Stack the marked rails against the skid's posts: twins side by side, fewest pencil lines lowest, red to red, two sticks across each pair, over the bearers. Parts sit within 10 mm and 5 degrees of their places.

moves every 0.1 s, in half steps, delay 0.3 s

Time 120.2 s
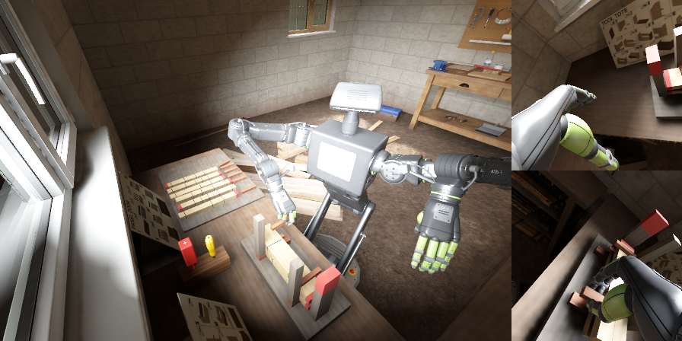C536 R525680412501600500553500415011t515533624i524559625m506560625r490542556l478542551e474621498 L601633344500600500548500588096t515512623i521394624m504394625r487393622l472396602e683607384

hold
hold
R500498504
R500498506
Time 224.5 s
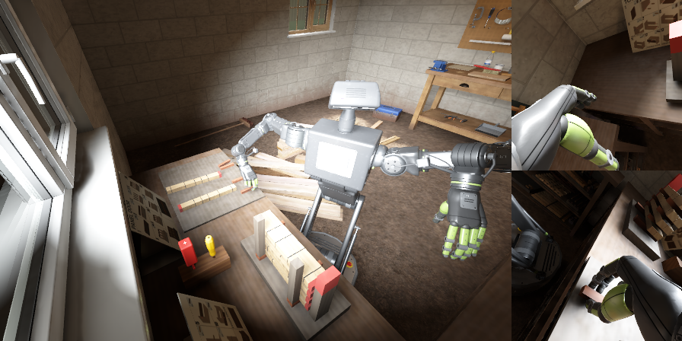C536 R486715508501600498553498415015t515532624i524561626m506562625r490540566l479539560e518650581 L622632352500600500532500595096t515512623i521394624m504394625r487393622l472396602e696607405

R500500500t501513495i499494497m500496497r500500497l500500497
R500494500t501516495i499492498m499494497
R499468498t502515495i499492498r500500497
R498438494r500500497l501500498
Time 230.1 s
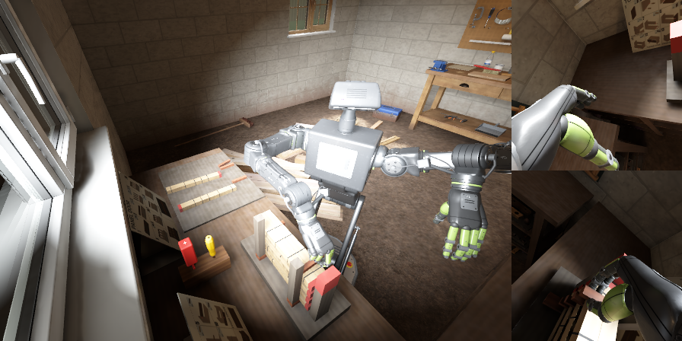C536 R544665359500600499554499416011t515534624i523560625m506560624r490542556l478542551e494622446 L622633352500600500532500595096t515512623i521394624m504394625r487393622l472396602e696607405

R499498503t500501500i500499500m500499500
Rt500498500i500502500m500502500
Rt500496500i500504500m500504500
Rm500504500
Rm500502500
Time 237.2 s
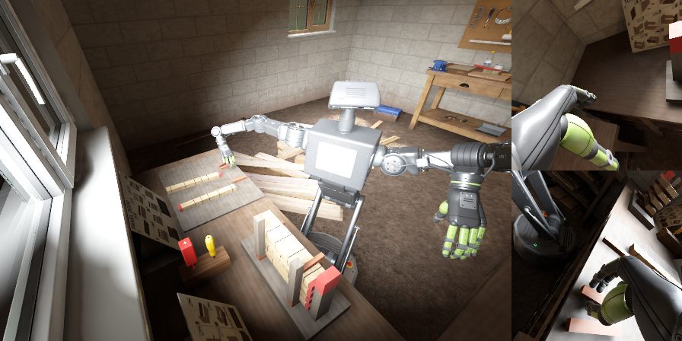C536 R449716567500600498552499415022t515528624i523566626m506565626r490541566l479539560e501649573 L622632352500600500532500595096t515512623i521394624m504394625r487393622l472396602e696607405

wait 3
R500500494
hold
R500498496
hold
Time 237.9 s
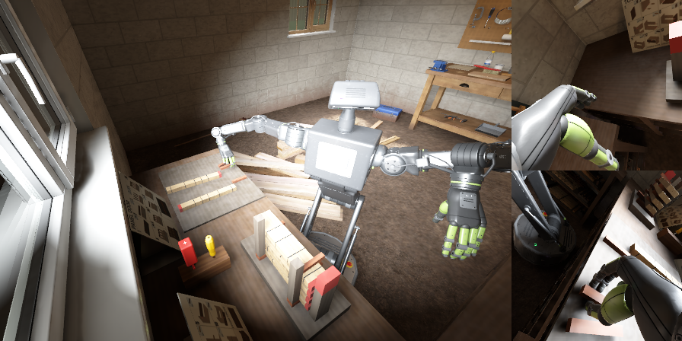C536 R449716567500600498553499415022t515528624i523566626m506565626r490541566l479539560e501649573 L622632352500600500532500595096t515512623i521394624m504394625r487393622l472396602e696607405

hold
Rt500504501i500494500m500495500
R501500497t500504500
Rt500505500i500494500m500494500
Rt500507500i500495500m500495500
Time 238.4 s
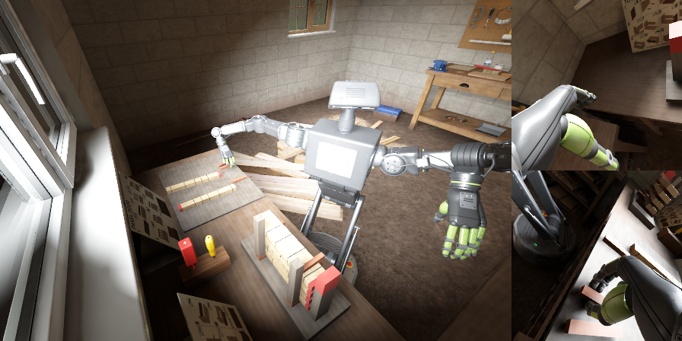C536 R449716567500600498553499415022t515528624i523565626m506565626r490541566l479539560e501649573 L622632352500600500532500595096t515512623i521394624m504394625r487393622l472396602e696607405

Rt500506500m500497500
Rt500504499i500498499m500498499
Rt501510496i499496498m500496497r500500498l500500498
R499498496t501513496i499495498m500495497r500500497l501500497
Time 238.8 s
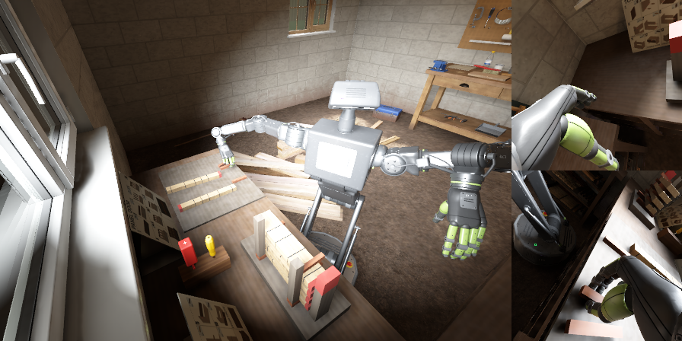C536 R449716567500600499553499415014t515530625i524559626m506559626r490541566l479539560e502649573 L622632352500600500532500595096t515512623i521394624m504394625r487393622l472396602e696607405

R499470496t501513496i499495498
R500440496t501515495i499493497m500493497r500500497l501501497
R505424485t501515495i499492497r500500497
R509424469t501516495m499492497l500500498
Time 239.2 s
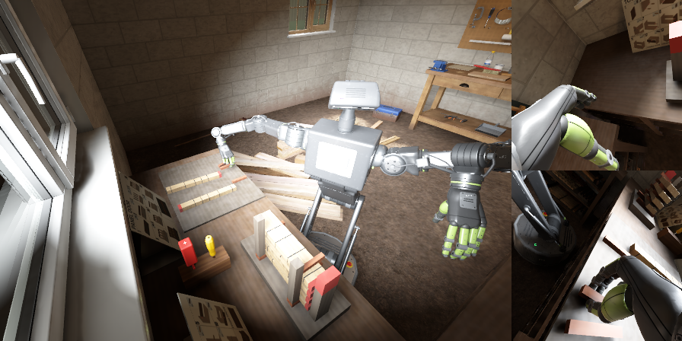C536 R449714566500600498553499415012t515532624i523559625m506559625r490540563l479539557e502648574 L622632352500600500532500595096t515512623i521394624m504394625r487393622l472396602e696607405

R519438437r500500497l500500498
R526456406l500500498
R529462391
R531462385r500501498l500501498
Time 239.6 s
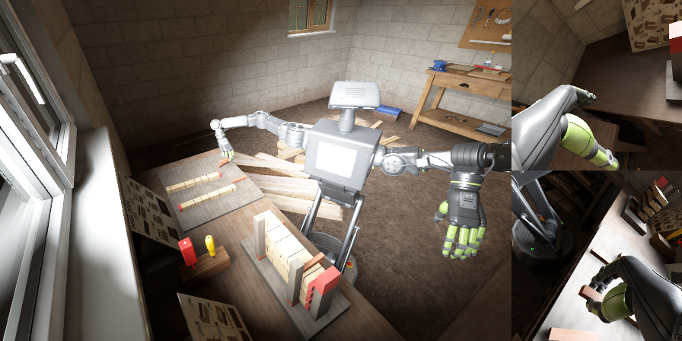C536 R451699560500600499553499415011t515532624i524558625m506558625r490540560l479540555e507643577 L622632352500600500532500595096t515512623i521394624m504394625r487393622l472396602e696607405

R535462384
R536462386
R537462383r499501498l500501499
R538462385
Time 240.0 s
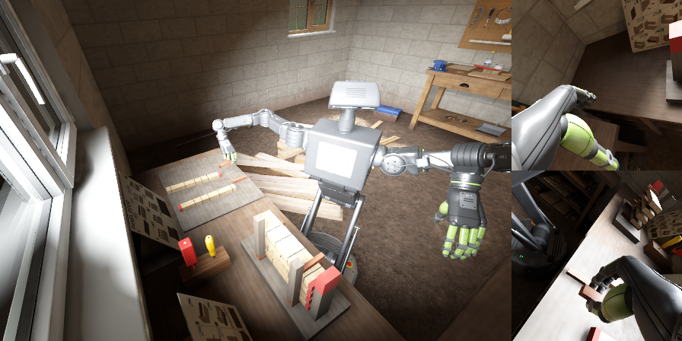C536 R457692539500600499553500415011t515532624i524558625m506558625r490541558l479540552e511643579 L622632352500600500532500595096t515512623i521394624m504394625r487393622l472396602e696607405

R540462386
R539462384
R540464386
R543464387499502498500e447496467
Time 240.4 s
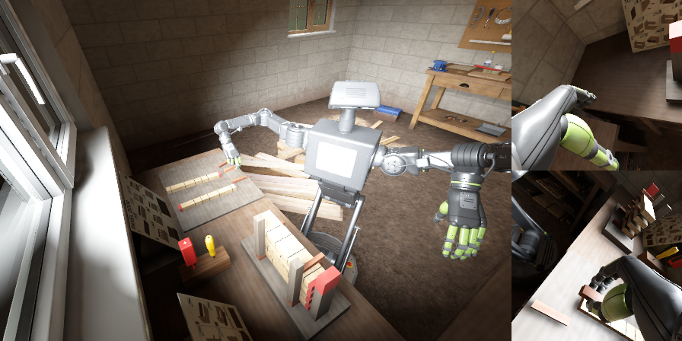C536 R466684515500600500553500415011t515532624i524558625m506558625r490542556l478542551e509641578 L622632352500600500532500595096t515512623i521394624m504394625r487393622l472396602e696607405

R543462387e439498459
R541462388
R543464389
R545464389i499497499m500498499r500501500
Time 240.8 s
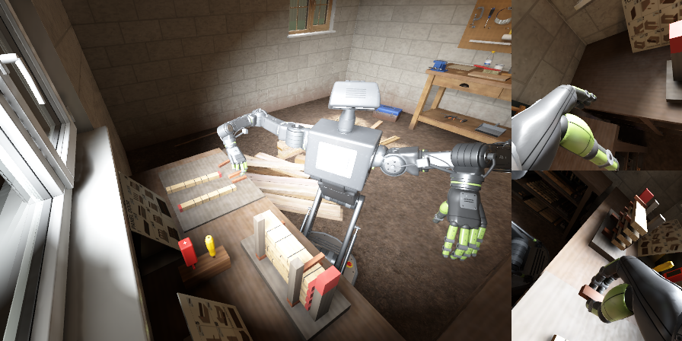C536 R475676491501600500552499415011t515532624i524558625m506558625r490542556l478542551e499639573 L622633352500600500532500595096t515512623i521394624m504394625r487393622l472396602e696607405

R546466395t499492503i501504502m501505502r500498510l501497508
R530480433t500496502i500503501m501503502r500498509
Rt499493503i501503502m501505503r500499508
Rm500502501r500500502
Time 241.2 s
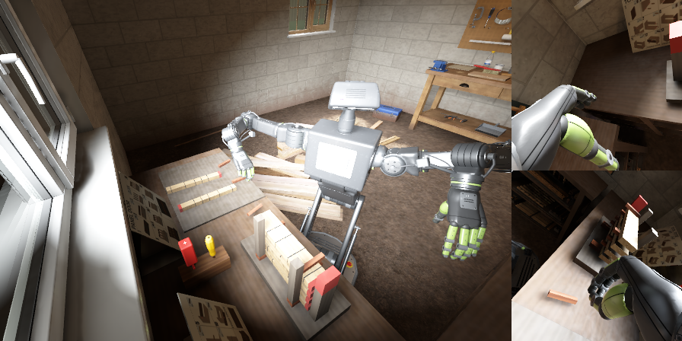C536 R486667464501600500552499415000t516543622i523554624m506553623r490542558l478541552e480636555 L622633352500600500532500595096t515512623i521394624m504394625r487393622l472396602e696607405

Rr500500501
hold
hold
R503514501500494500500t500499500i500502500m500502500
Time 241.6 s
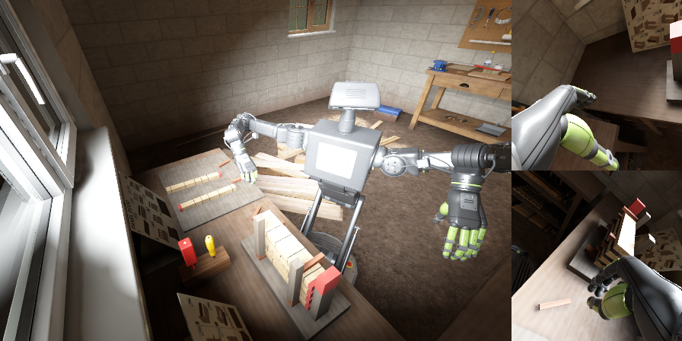C536 R488667461501600499552499415005t515537624i524557626m506557625r490540565l479539559e479636553 L622633352500600500532500595096t515512623i521394624m504394625r487393622l472396602e696607405

R508530503500486500500t500492500i500509500m500509500
R512548508500476500500
R515564511498468501500
R518582514498462501500
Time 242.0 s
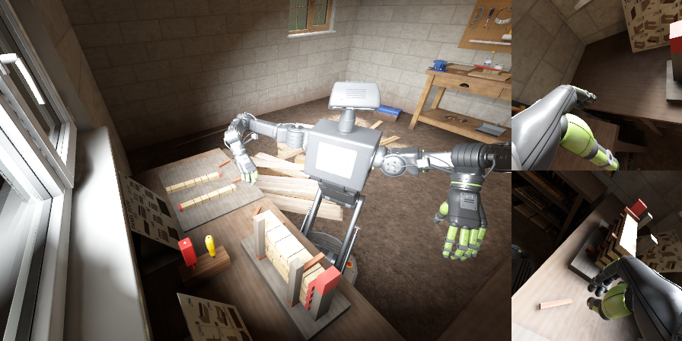C536 R488669461501600499555499416007t515536625i524558626m506558625r490540566l479539559e479636553 L622633352500600500532500595096t515512623i521394624m504394625r487393622l472396602e696607405

R519592516501458502500
R519594516501456502500
R518586513498458501500
R512570510498466501500
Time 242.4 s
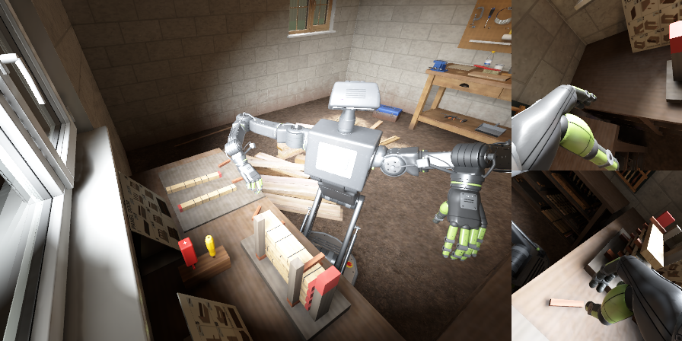C536 R492687464500600499577499436023t515528624i524566626m506566625r490540566l479539559e478637552 L622633352500600500532500595096t515512623i521394624m504394625r487393622l472396602e696607405

R507556508498474501500
R504538505499482503500
R503522501501488502500
R502508499
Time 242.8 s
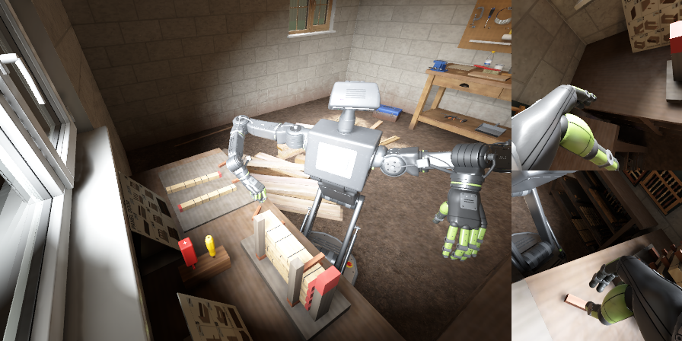C536 R494702466500600499590499456023t515528624i524566626m506566625r490540566l479539559e475638547 L622633352500600500532500595096t515512623i521394624m504394625r487393622l472396602e696607405

R500502500
hold
hold
hold
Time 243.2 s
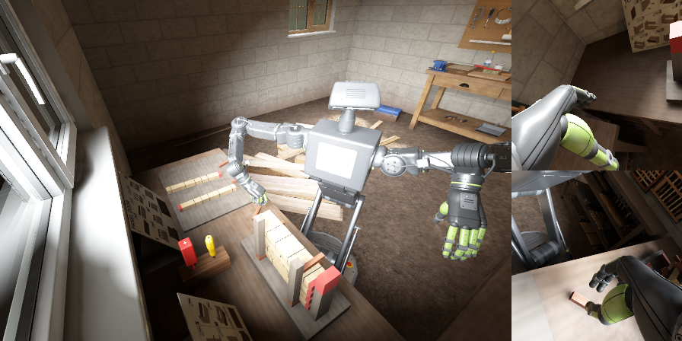C536 R495707467500600499593500463023t515528624i524566626m506566625r490540566l479539559e474639544 L622633352500600500532500595096t515512623i521394624m504394625r487393622l472396602e696607405

hold
hold
R501498502
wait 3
R499514503
R497528503
R499532503499500498500
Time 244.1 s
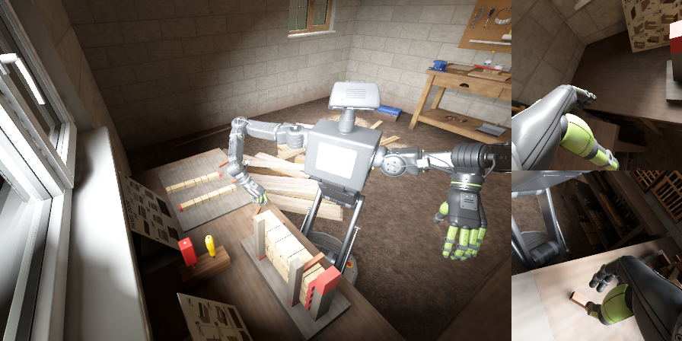C536 R495707467500600499593500462023t515528624i524566626m506566625r490540566l479539559e474639545 L622633352500600500532500595096t515512623i521394624m504394625r487393622l472396602e696607405

R500528500
R500526500
R500522500
R500518500
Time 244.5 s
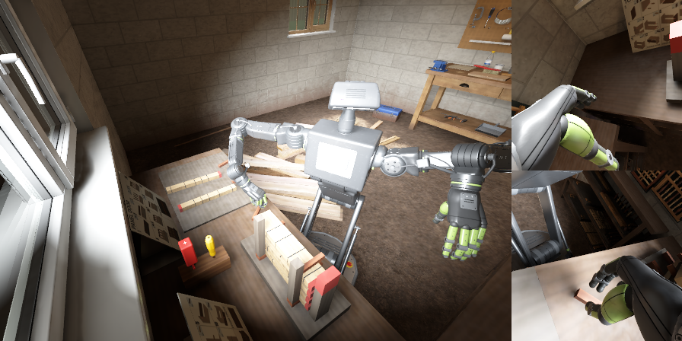C536 R494713467501600498593499462023t515528624i524566626m506566625r490540566l479539559e473640543 L622633352500600500532500595096t515512623i521394624m504394625r487393622l472396602e696607405

R501512502
R501506502
hold
hold
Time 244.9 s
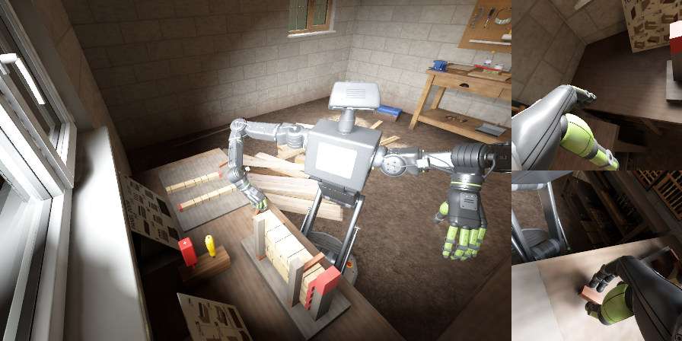C536 R494717467501600498593499462023t515528624i524566626m506566625r490540566l479539559e473641542 L622633352500600500532500595096t515512623i521394624m504394625r487393622l472396602e696607405

Rt500506500i500493500m500495500
R500500500
Rt500506500i500493499m500495500
Rt500502500i500497499m500495500
Rt501506498i499496498m500498499
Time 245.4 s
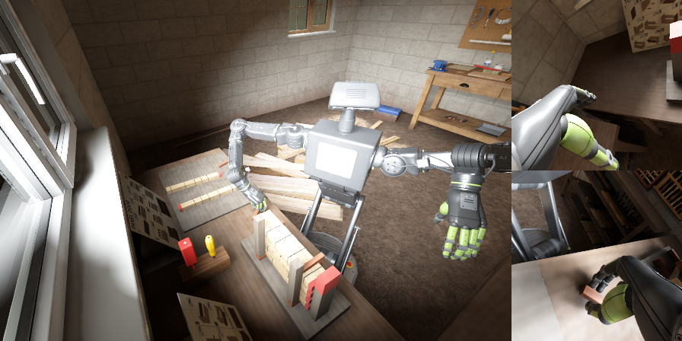C536 R494718467501600498593499462018t515531625i524563626m506564625r490540566l479539559e472641542 L622633352500600500532500595096t515512623i521394624m504394625r487393622l472396602e696607405

Rt501512496i499494498m500496498r500501498l500501498
Rt502517494i498492498m499495497r500500497l501500497
R500494500
R500470500i498491497m499493497r500500497l501501497
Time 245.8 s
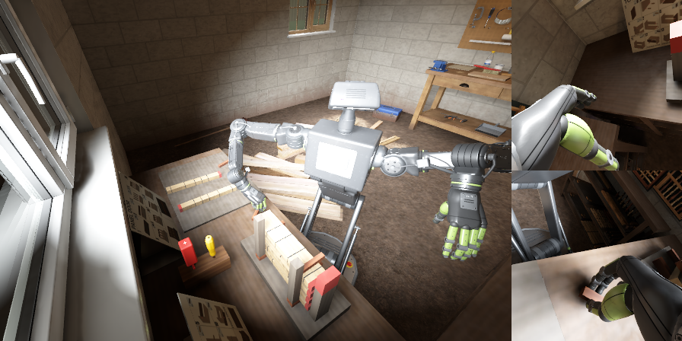C536 R494718467500600498593499462013t515532625i524560625m506561625r490540566l479539559e472641542 L622633352500600500532500595096t515512623i521394624m504394625r487393622l472396602e696607405

R500440500m500493497r500500497l501500497
R502418495498502501500i499490497
R504408488500506500500r500501497l500500498
R505404468502516499500
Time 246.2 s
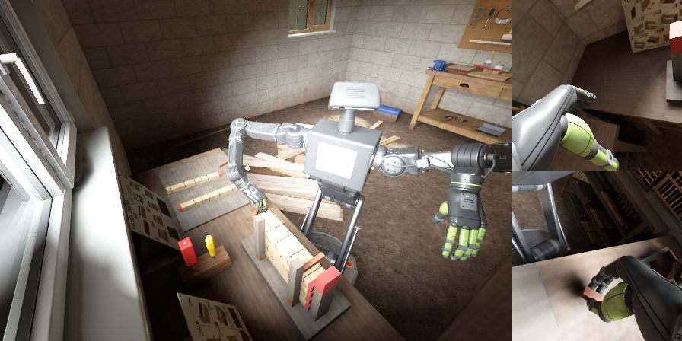C536 R494714467501600498593499462011t515534624i524560626m506561625r490540562l479540556e473640543 L622633352500600500532500595096t515512623i521394624m504394625r487393622l472396602e696607405

R507404450502526499500
R513404437500530500500r500501498l500501498
R519406431500532500500e480488458 Le500500500
R528410427501534497500e478482448
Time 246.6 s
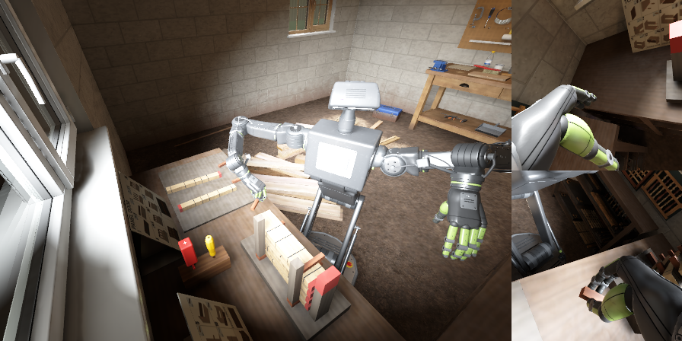C536 R495694462500600498589499455011t514534624i524559626m506561625r490541559l479540553e474638545 L622633352500600500532500595096t515512623i521394624m504394625r487393622l472396602e696607405

R537412424501536497500r500501498l500501499
R545422423500534500500
R553432420500532500500
R560446415499528498500
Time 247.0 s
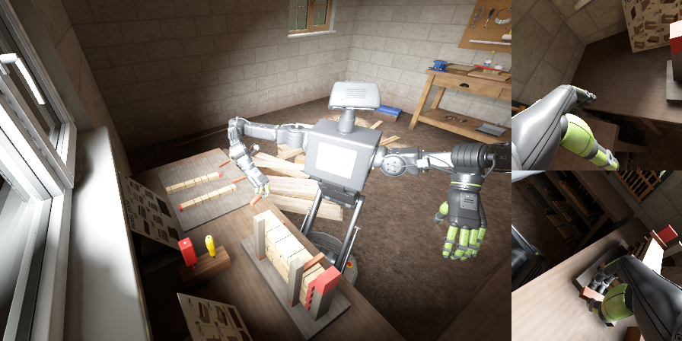C536 R501672445501600499573499432011t514534624i524559626m506561625r490542557l479541551e468634533 L622633352500600500532500595096t515512623i521394624m504394625r487393622l472396602e696607405

R565462411499522498500e491462392
R563478412500516500500
R557490420500512500500
R544498441
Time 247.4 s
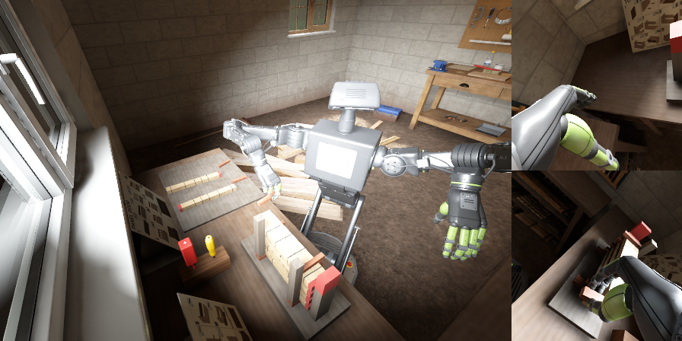C536 R512660429501600499559499420011t514534624i524559626m506561625r490542556l478541551e465630517 L622633352500600500532500595096t515512623i521394624m504394625r487393622l472396602e696607405

R529502463497504499500
R513502484
hold
hold
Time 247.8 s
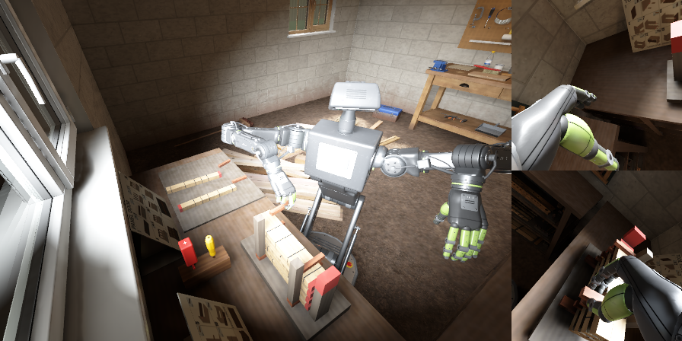C536 R524659414501600500554499416011t514534624i524559626m506561625r490542556l478541551e466624496 L622633351500600500532500595096t515512623i521394624m504394625r487393622l472396602e696607405

hold
hold
hold
hold
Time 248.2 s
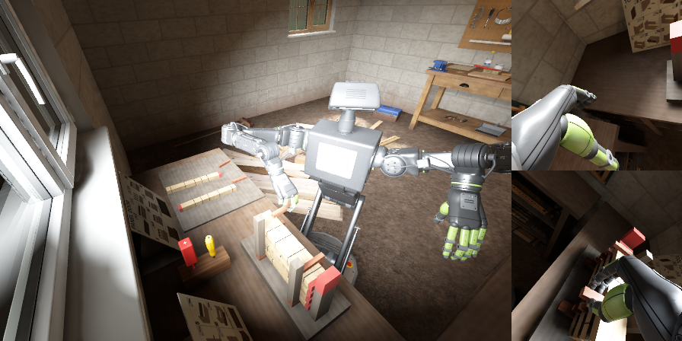C536 R525659412501600499553498415011t514534624i524559626m506561625r490542556l478541551e467624493 L622633352500600500532500595096t515512623i521394624m504394625r487393622l472396602e696608405

R498498505
hold
hold
hold
R486502490501502502500
